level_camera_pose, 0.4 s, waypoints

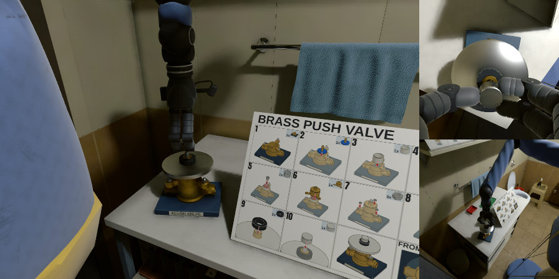R -73 303 632, 0 100 0, -4 0 -100, 19, tips 0 -22 157, 15 20 160, -15 20 160. Camera 1276, -2 42 91, 100 4 0
R482576408500600500496500400019t500500500i500500500m500500500

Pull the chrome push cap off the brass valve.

R481576427500600500460500408005t500513494i500486493m500487493
